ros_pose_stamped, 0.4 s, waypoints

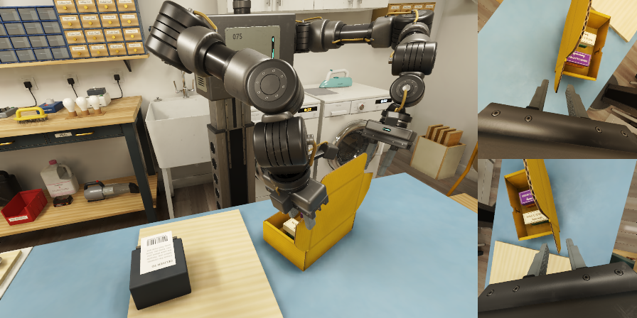R 653 -184 960, -12 36 -93, 98 22 -4, 33. L 590 109 960, 4 -37 -93, -98 -21 4, 34. Base. Camera 963 -462 1304, -81 37 -45, 44 90 -5
right_pose: {position: {x: 0.6533, y: -0.1844, z: 0.9598}, orientation: {x: -0.618, y: -0.763, z: -0.104, w: 0.160}}
right_gripper: {position: 0.0335}
left_pose: {position: {x: 0.5896, y: 0.1088, z: 0.9605}, orientation: {x: 0.768, y: -0.612, z: 0.134, w: 0.134}}
left_gripper: {position: 0.0340}
base: {forward: 0.0000, left: 0.0000, turn_left: 0.000}

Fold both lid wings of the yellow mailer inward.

right_pose: {position: {x: 0.6491, y: -0.1760, z: 0.9361}, orientation: {x: -0.616, y: -0.764, z: -0.114, w: 0.154}}
right_gripper: {position: 0.0005}
left_pose: {position: {x: 0.5892, y: 0.0981, z: 0.9357}, orientation: {x: 0.767, y: -0.613, z: 0.139, w: 0.130}}
left_gripper: {position: 0.0000}
base: {forward: -0.0001, left: 0.0000, turn_left: 0.000}
